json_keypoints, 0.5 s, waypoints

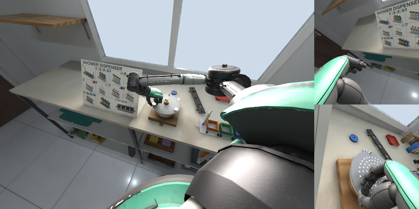R 458 -262 111, 1 -1 -100, 2 -100 1, 19, tips 15 30 124, 24 63 125, 6 64 125, -10 40 66, -22 39 60. L 380 196 391, 0 0 -100, -100 0 0, 96, tips 15 12 123, 21 -106 124, 4 -106 125, -13 -107 122, -28 -104 102. Base. Head -32 45. Camera 82 -43 556, 58 -37 -72, -53 -85 2
{"right": {"points": [457.1, -261.3, 230.7, 457.5, -242.6, 110.6, 458.1, -281.3, 110.8], "thumb": [14.9, 29.7, 124.4], "index": [23.9, 63.0, 125.3], "middle": [6.5, 63.6, 125.2], "ring": [-10.0, 39.9, 65.7], "little": [-21.7, 38.7, 59.6]}, "left": {"points": [380.3, 196.4, 511.2, 322.4, 196.3, 391.1, 438.4, 196.4, 391.2], "thumb": [15.1, 12.0, 123.1], "index": [21.1, -105.7, 124.2], "middle": [4.0, -106.2, 125.3], "ring": [-12.5, -106.9, 121.6], "little": [-28.1, -104.4, 102.2]}, "base": [0.0, 0.0, 0.000], "head": [-0.557, 0.785]}

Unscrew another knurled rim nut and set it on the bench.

{"right": {"points": [457.6, -262.0, 230.0, 458.1, -252.6, 110.0, 458.4, -272.6, 110.1], "thumb": [16.0, 46.1, 119.7], "index": [22.2, 53.7, 123.0], "middle": [5.6, 54.7, 122.6], "ring": [-9.9, 39.9, 62.7], "little": [-20.5, 39.9, 56.2]}, "left": {"points": [380.4, 196.2, 511.3, 322.2, 196.2, 391.3, 438.2, 196.3, 391.2]}, "base": [-0.6, -0.3, 0.001]}
